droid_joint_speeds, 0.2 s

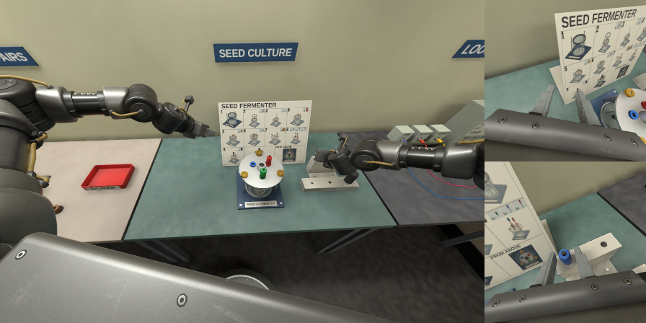R joints 90 33 -123 93 -24 -42 -45, 701 -246 133, 76 2 -64, 3 -100 0, 35. L joints 98 52 -109 112 -39 -26 -61, 631 270 245, 66 -25 -71, -35 -94 0, 43. Torso joints 795. Base. Camera 126 16 687, 63 13 -76, 20 -98 0

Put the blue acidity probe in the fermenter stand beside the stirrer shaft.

[-0.05, -0.04, -0.01, -0.12, 0.07, 0.05, -0.05, 0.69, 0.00, 0.00, 0.00, 0.00, 0.00, 0.00, 0.00, 0.61, 0.000, 0.000, 0.000, 0.00]
